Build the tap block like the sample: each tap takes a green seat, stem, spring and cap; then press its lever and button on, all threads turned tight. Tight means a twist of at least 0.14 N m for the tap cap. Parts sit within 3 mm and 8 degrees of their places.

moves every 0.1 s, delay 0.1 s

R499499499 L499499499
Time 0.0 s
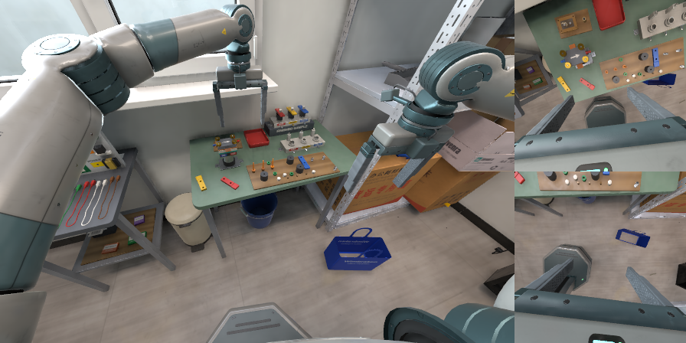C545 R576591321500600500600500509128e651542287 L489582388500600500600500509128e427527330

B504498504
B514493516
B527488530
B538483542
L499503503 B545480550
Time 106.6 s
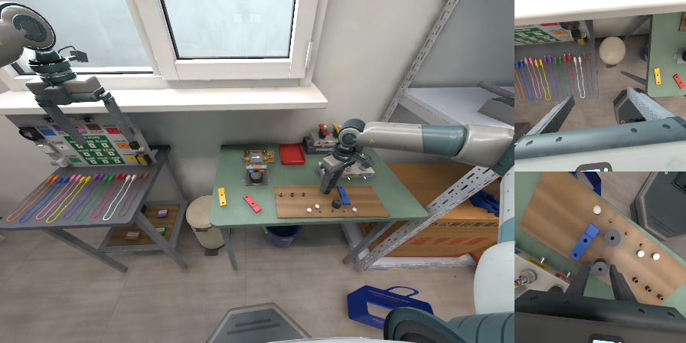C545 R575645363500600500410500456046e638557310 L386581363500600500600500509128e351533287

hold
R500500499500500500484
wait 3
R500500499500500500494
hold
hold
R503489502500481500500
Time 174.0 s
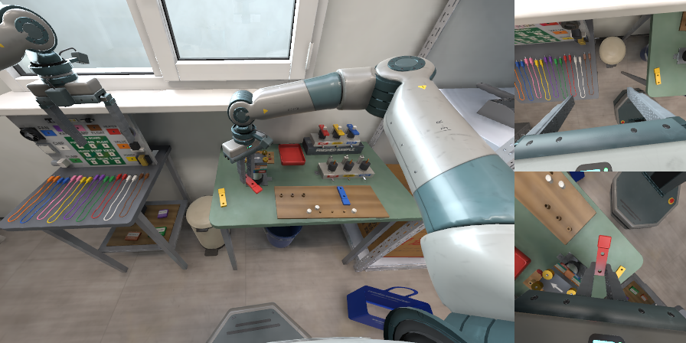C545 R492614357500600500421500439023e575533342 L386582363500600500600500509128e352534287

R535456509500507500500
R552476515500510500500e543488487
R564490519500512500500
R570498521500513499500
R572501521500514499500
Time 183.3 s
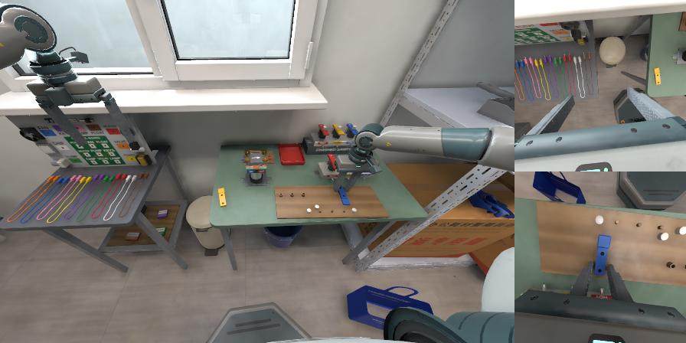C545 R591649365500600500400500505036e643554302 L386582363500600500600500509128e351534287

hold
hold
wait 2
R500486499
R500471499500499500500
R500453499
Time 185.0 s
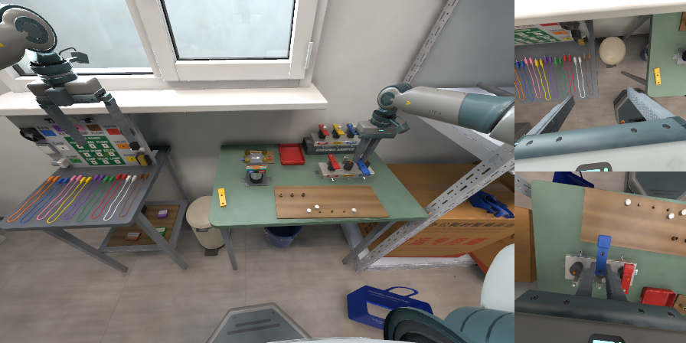C545 R613624387499600499400499501023e639546307 L386582363500600500600500509128e351534287

R543499546
R532505534
R521509522
R510509510
hold
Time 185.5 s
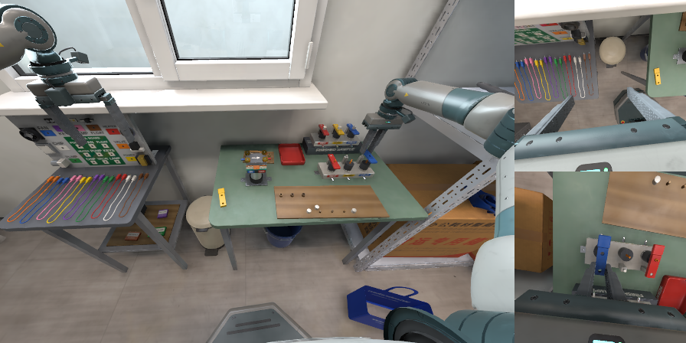C545 R625626400499600499400499500023e632548315 L386582362500600500600500509128e351534287

hold
hold
hold
R500503499
R500506499
R500508499
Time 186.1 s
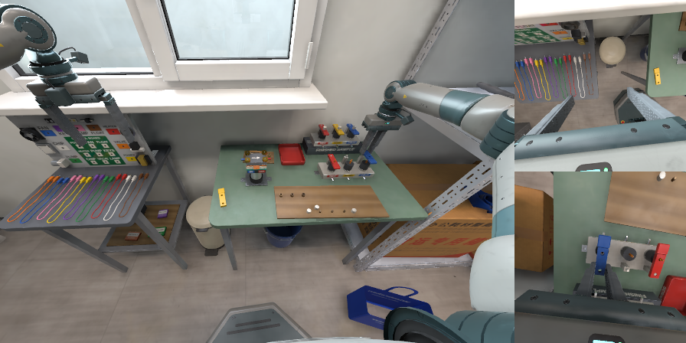C545 R626628401500600500400500500023e631550316 L386582363500600500600500509128e351534287

R500508499
R500508499
R500508499
hold
hold
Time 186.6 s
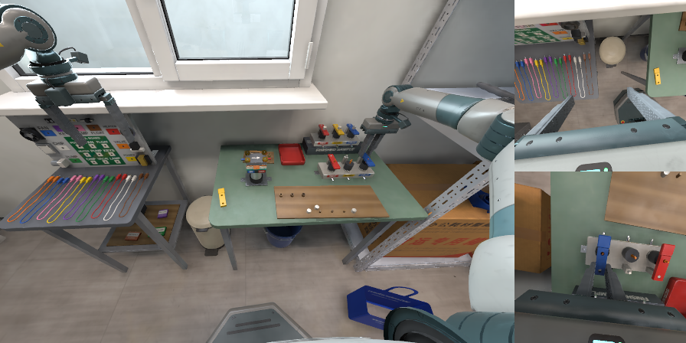C545 R626631401500600500400500500023e631551316 L386582363500600500600500509128e351534287

hold
hold
R499504499
R499510498
R499516498
R500519498
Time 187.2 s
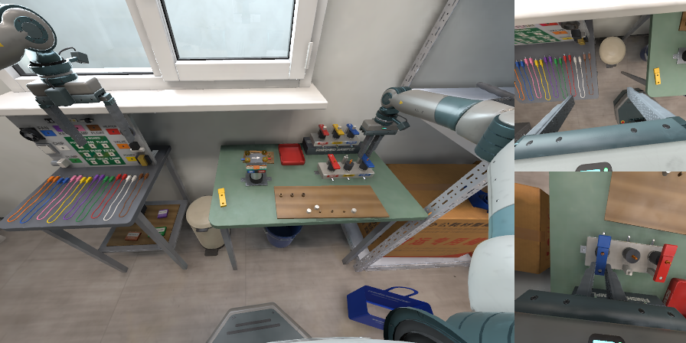C545 R626633401500600500400500500023e631552316 L386582363500600500600500509128e351534287

R500520498
hold
R501520498498499500500
hold
hold
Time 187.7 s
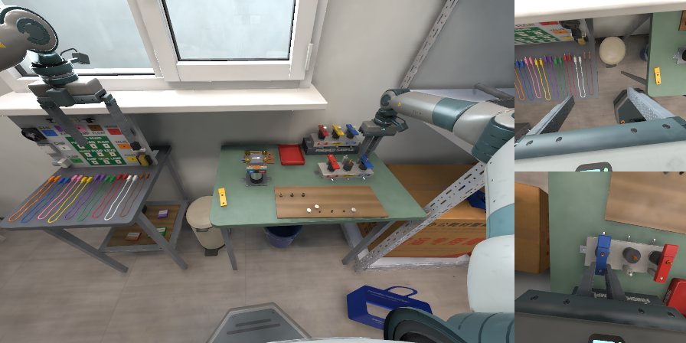C544 R626633402500600501400500500023e631553318 L386582363500600500600500509128e352534289

hold
R500510498
R500502498
R500498499
R500497499
R500496499
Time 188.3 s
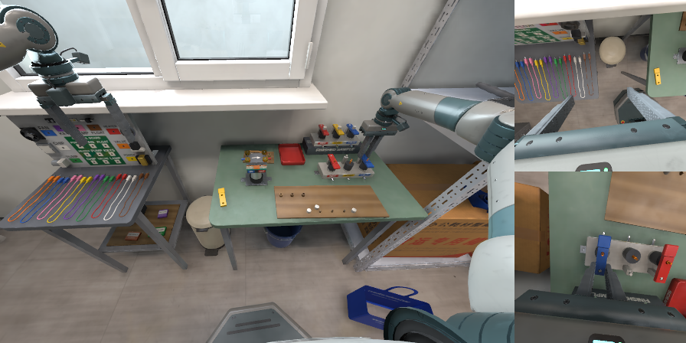C545 R626633401500600500400500500023e632552316 L386582363500600500600500509128e351534288

hold
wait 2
R499497499
R499498499500499500510
R500499499
hold
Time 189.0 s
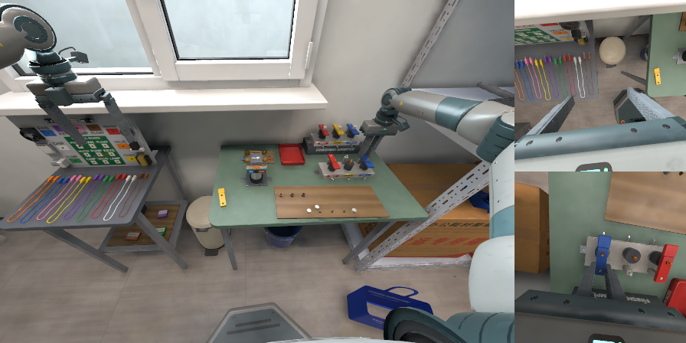C545 R626633401500600501400500499031e632552316 L386581362500600500600500509128e351534287

R500500499499500500500
R499498498
R499486497
R500475492
R500473477500500500503e517485481
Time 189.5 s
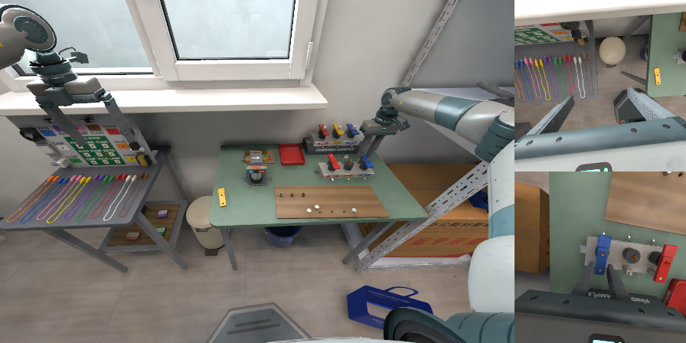C545 R626632400500600500400500499033e631552316 L386582363500600500600500509128e351534287

R497480462e527488471
R485491453500499500500e529491468
R468498454
R449502463500498500500
R435504472500497500500
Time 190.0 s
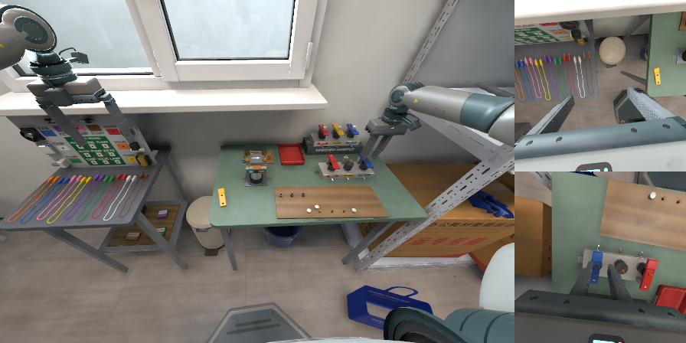C545 R621626388500600500400500498036e641547305 L386582363500600500600500509128e351534287

R427505478499497501500
R425505480499497501500e484496518
R425506481499497501500
R426506481500497501500
R426506481500497501500
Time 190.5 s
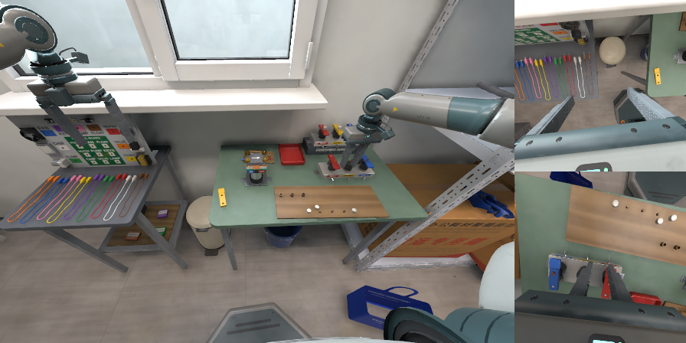C545 R594628379501600500400501495036e639546308 L386582363500600500600500509128e351534287

R426506481500497501500
R426507481499497501500e466498531
R426507481499497500500e461497533
R426507481500497500500e458498533
R426507481500497500500e454499533
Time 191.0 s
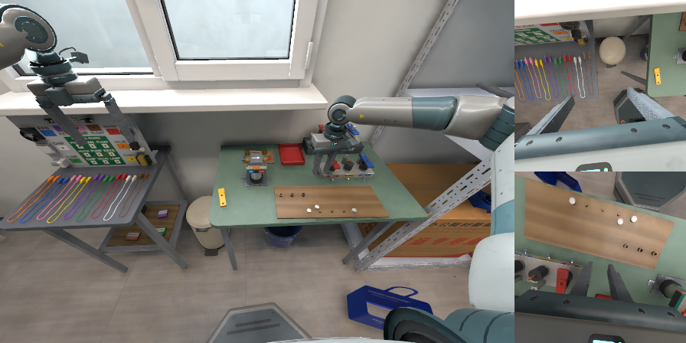C545 R560631372501600500401501490036e624545322 L386582363500600500600500509128e351534287

R426507481500497501500e452502532
R426508481500497501500e449503531
R427508481500497501500e445504530
R427507481500496501500e442504528
R427507481e439506526
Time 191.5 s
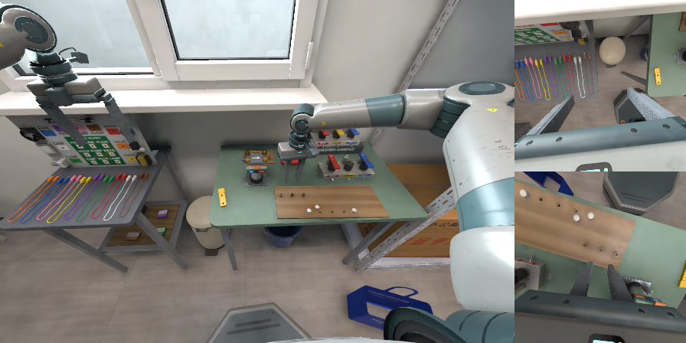C545 R530635366501600500401501486036e603545335 L386582363500600500600500509128e351534287

R426507481500497501500e437505523
R426507482500497501500
R427507482500497501500
R427507481500497501500
R427507481500497501500
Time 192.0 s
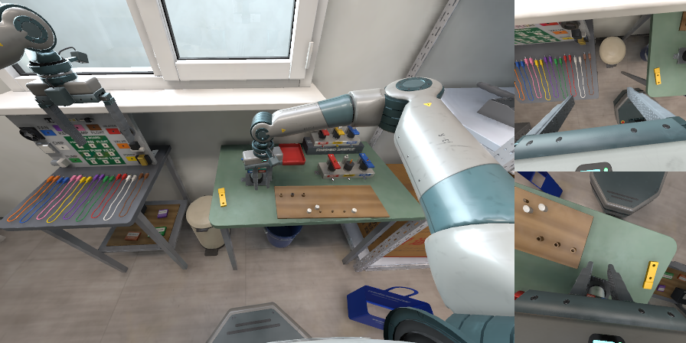C545 R503637360501600500402501482036e583546343 L386582362500600500600500509128e352534287

R427507481500497501500
R429507482500497500500
R440506484500497500500
R453505487
R472502492
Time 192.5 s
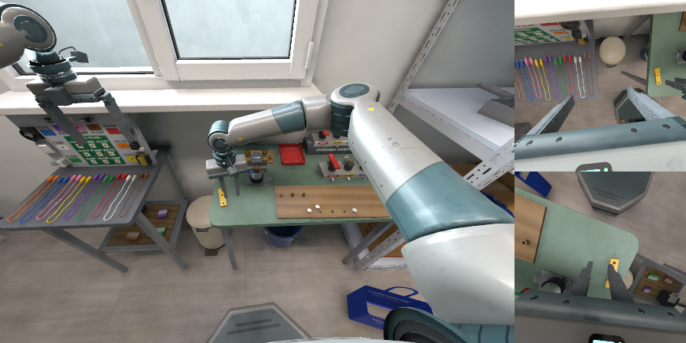C545 R472641354501600499403501477036e552551346 L387582362500600500600500509128e352534287

R487500496501499501500
hold
hold
hold
hold
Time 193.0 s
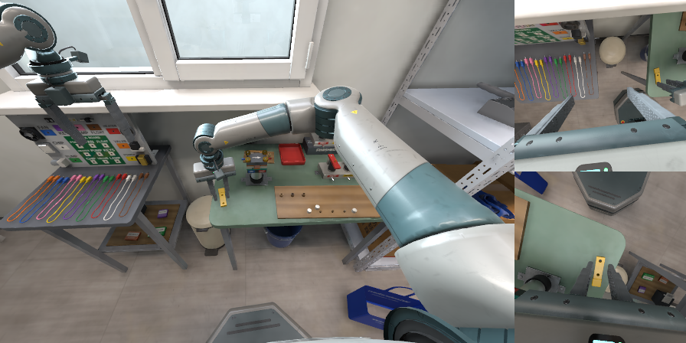C545 R467641353500600500403500476036e548552346 L387582363500600500600500509128e352534287

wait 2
R503500499
Re500499500
hold
R501499500
hold
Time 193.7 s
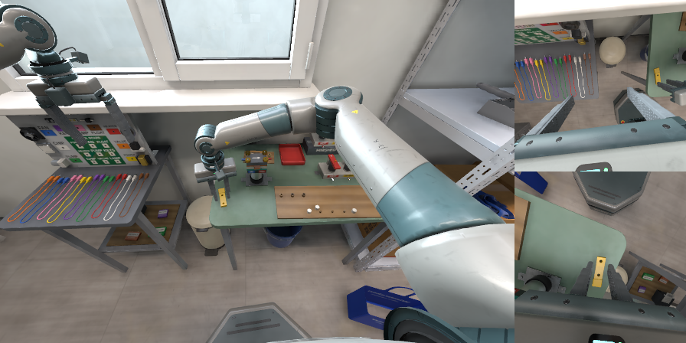C545 R467642353500600500403500476036e549552346 L387582363500600500600500509128e352534287

hold
hold
R501509499
R501519499500501500500
R501526499
R501526499
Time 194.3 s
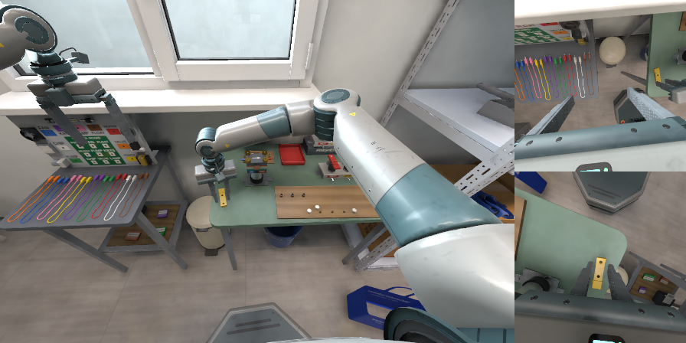C545 R467647353501600500403500477036e548555346 L387582363500600500600500509128e352534287

R501517499
R501509499500501501500
hold
R501500500500500501464
R501499499500500500500
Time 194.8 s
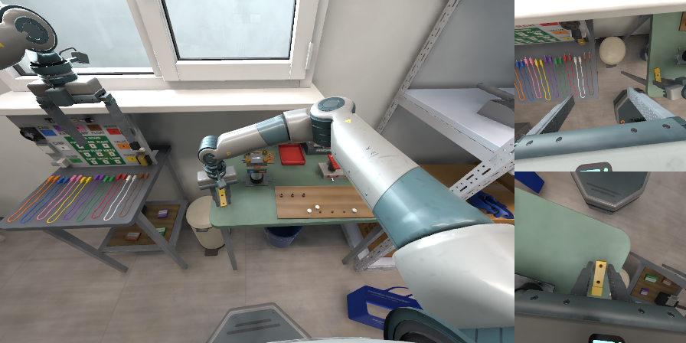C545 R467651353500600500403500478034e548558346 L387582363500600500600500509128e352534287

hold
hold
hold
hold
R502485500500493500500
R505470500500486500500
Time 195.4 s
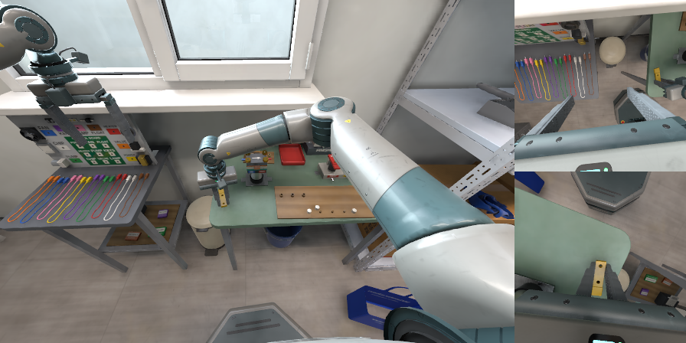C545 R467651353500600500403500476023e548557346 L387582362500600500600500509128e352534287

R513452502501477501500
R522442503500471500500
R529436504500468500500
R533435505500466500500
R538438506500465500500
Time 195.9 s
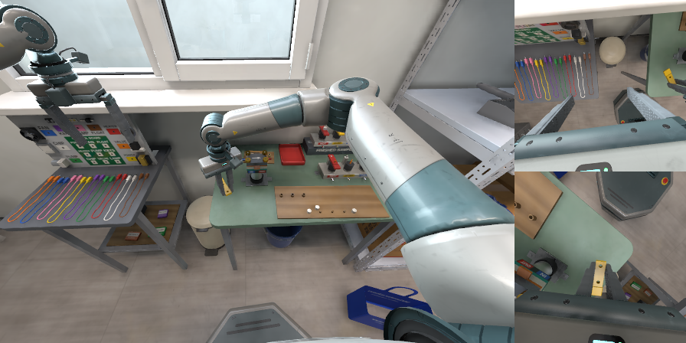C545 R474631354500600500416500445023e555547346 L387582362500600500600500509128e352534287

R544444507500464500500
R553457509499464499500e549480493
R562471510500464499500e556488491
R568485512500464499500e561497489
R571493512500465500500e563505487
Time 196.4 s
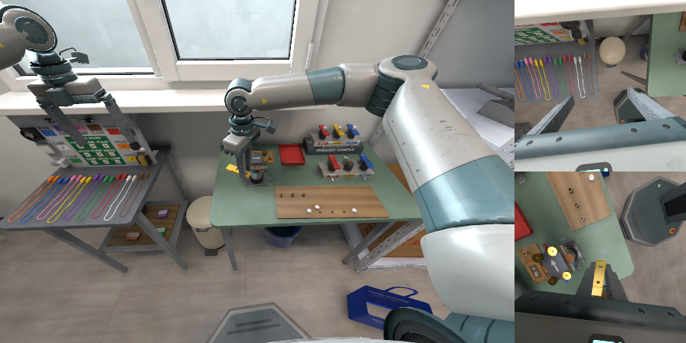C545 R494613357500600500453500412023e575536343 L387582363500600500600500509128e352534287

R573497512500466500500e564508484
R573499512500467500500e562508481
R573500513500467499500
R572501513500467499500
R571504516500465499500
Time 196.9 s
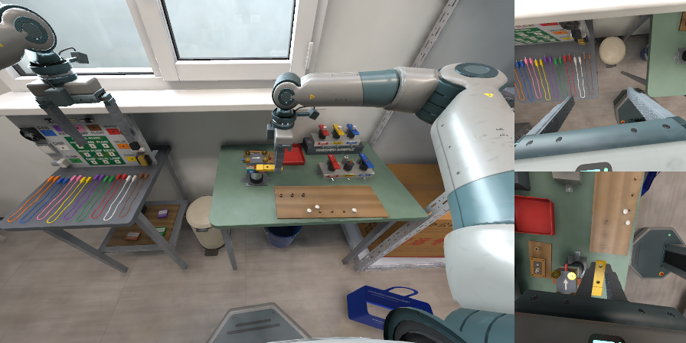C545 R523612362500600500499500400023e601538335 L386582363500600500600500509128e351534287

R569506520500463500500
R568508526500463500500
R566509530500465500500e533512480
R565510533501467499500
R564509534501467499500
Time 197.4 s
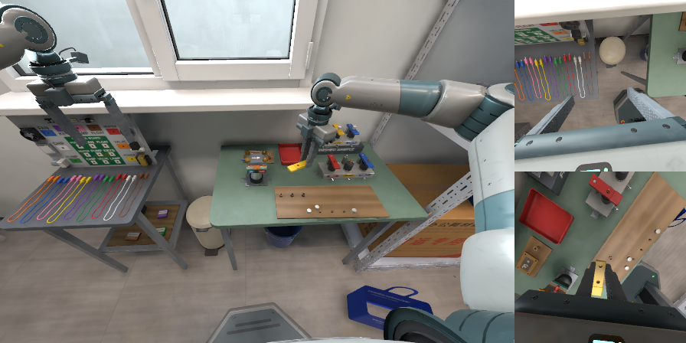C545 R550615371499600499547500412023e620544325 L386582363500600500600500509128e351534287

R564509534501466499500
R564509534501466499500
R564509534501466500500
R564509534501466500500
R564509533501465500500e506507496
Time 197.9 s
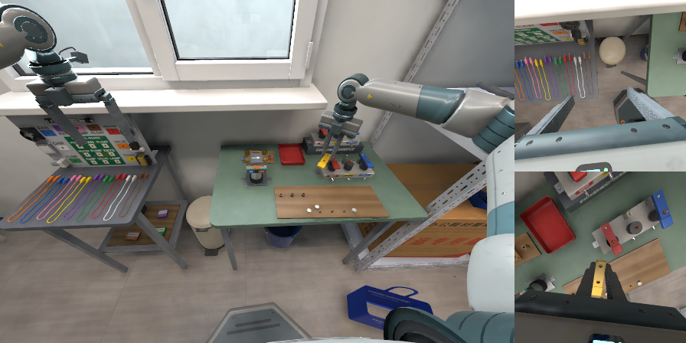C545 R576619385499600499582500443023e629548318 L386582363500600500600500509128e351534287

R564510533501466499500e502507499
R563510533501467499500e498506502
R559510531501469499500
R545513524501473499500
R530515516501479499500
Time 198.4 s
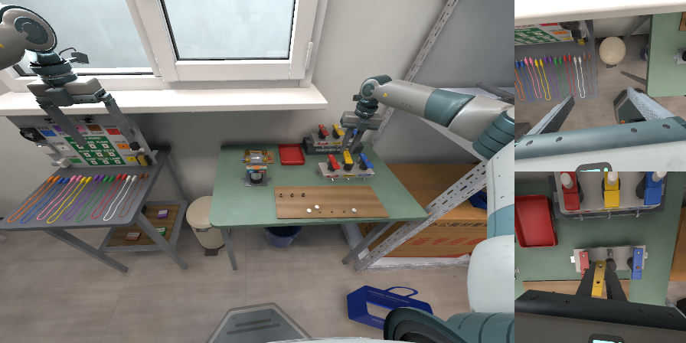C545 R602623397499600499599501485023e631551317 L386582363500600500600500509128e351534287

R515512508501486499500
hold
hold
hold
hold
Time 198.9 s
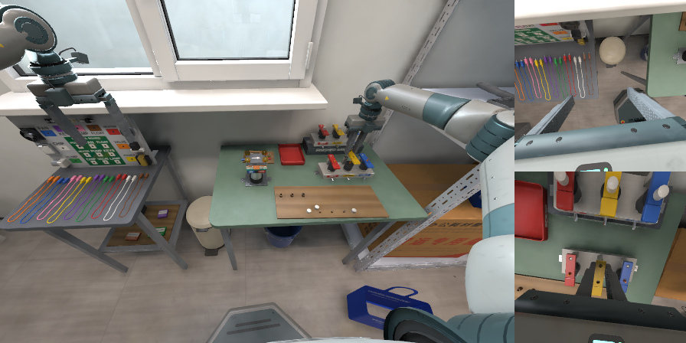C545 R608627400500600500600500501023e630554318 L386582363500600500600500509128e351534287

hold
hold
R498499499
hold
R498499498
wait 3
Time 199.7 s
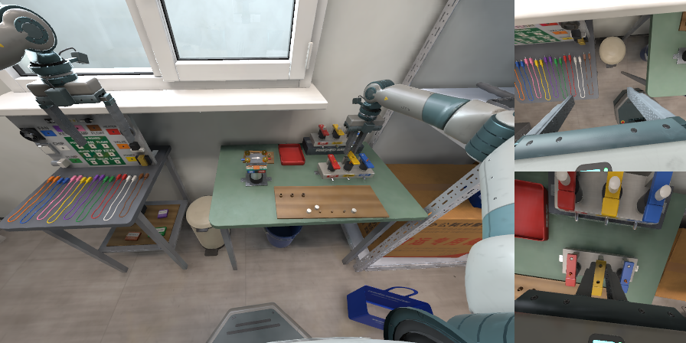C545 R607627400500600500600500501023e630554318 L386582363500600500600500509128e351534287

R500502499
R500506499
R500509500
R500509500
R500508500
R500507499
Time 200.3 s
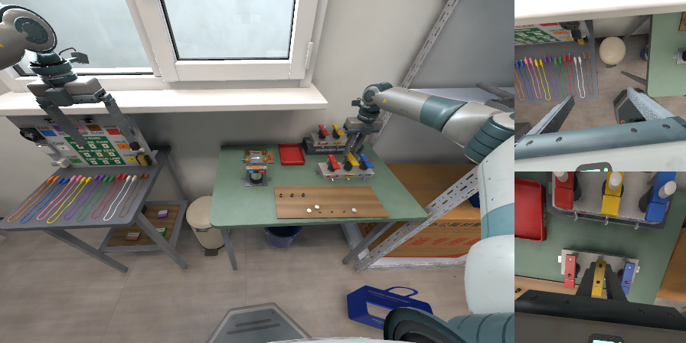C545 R607630400500600500600500501023e629555318 L386582363500600500600500509128e351534287

hold
hold
hold
hold
hold
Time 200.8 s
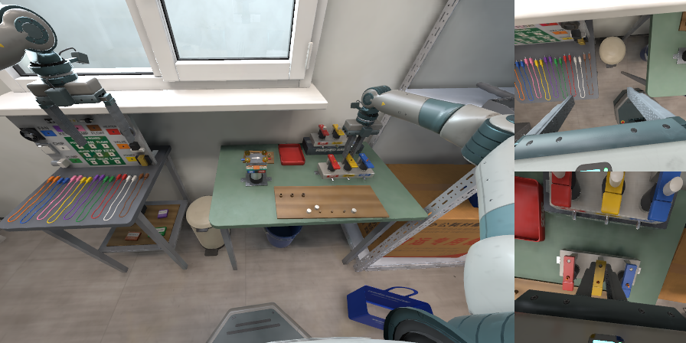C545 R607632400500600500600500501023e629556318 L386582363500600500600500509128e351534287

R499505498
R499511498
R500516499
R500518499
R500518499
hold
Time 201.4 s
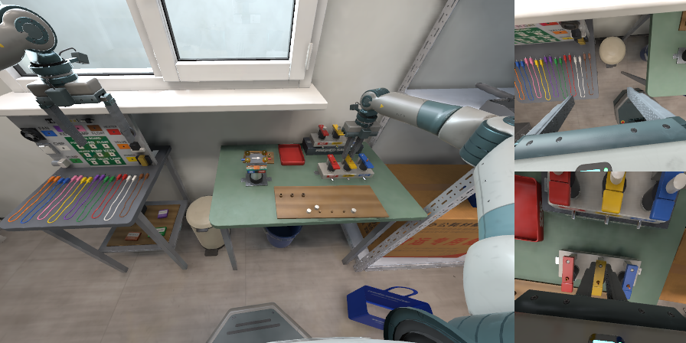C545 R607634401500600500600500501023e629557319 L386582363500600500600500509128e351534288

hold
hold
hold
R500509498
R500502498
R500498499
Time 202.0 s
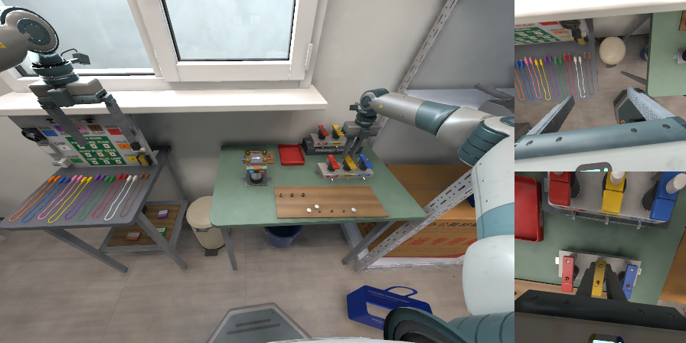C544 R607634402500600500600500501023e629557320 L386582363500600500600500509128e352534289

R500497499
R499496499
hold
R499496499
hold
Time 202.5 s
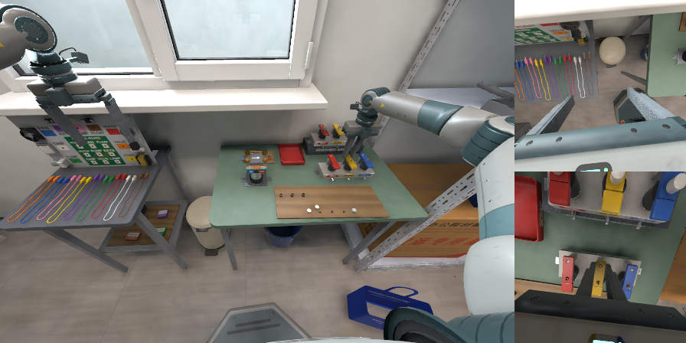C545 R607633400500600500600500501023e629557318 L386582363500600500600500509128e351534287

hold
R499497499
R499498499500500500510
hold
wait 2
R500499498
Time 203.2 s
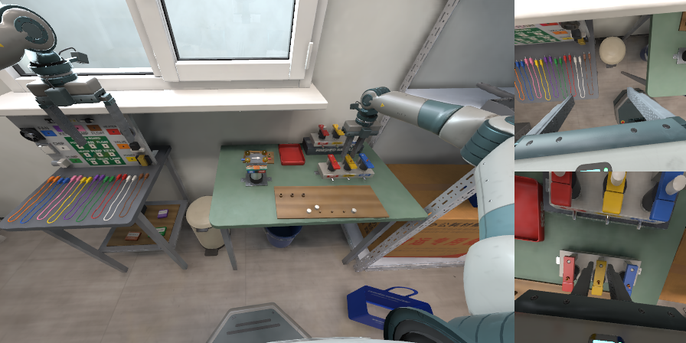C545 R607633400500600500600500501033e629557318 L386582363500600500600500509128e351534287

R499488497
R497477495
R488474485500502500497
R478480473500504500500
R467490460500506500496e514493487
R460499452500508500496e515494485
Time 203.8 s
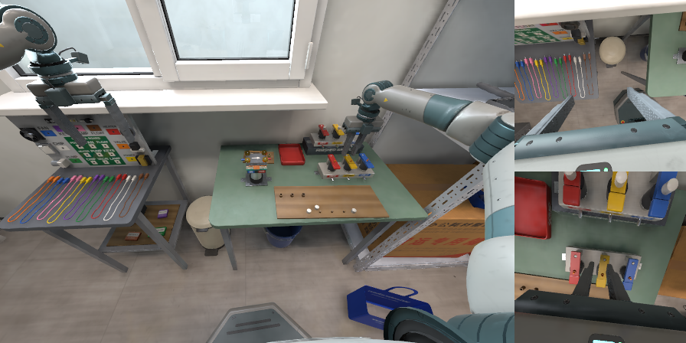C545 R602626395500600500600500498027e633553314 L386582362500600500600500509128e351534287

R455505447499509501500
R453508445499509501500
R453511445499509501500
R453514445499509501500
R453515444499509501500
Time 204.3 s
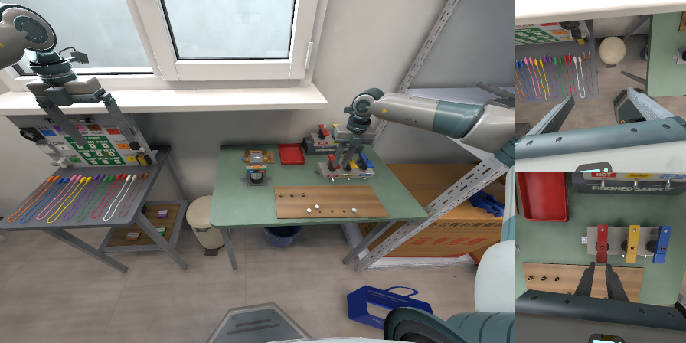C545 R584628376501600501599499486026e638553309 L386582363500600500600500509128e351534287

R453516444499509501500
R453515445499509501500
R453515445499509501500e491506510
R454515445499509501500e486506514
R455514447499508501500e483507517
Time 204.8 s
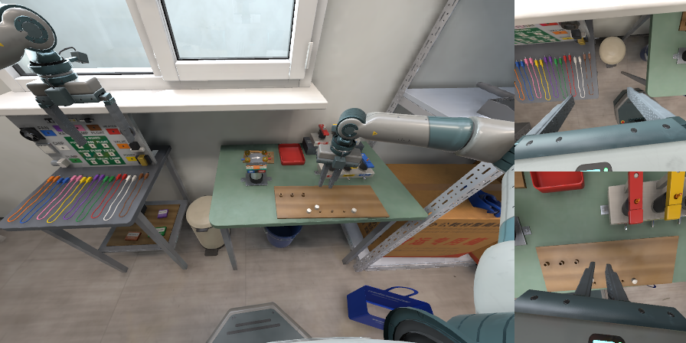C545 R566634356500600500597500475026e637555311 L386582363500600500600500509128e351534287

R462512455500507501500e483507517
R471509465500505501500
R483505478
R492502489
hold
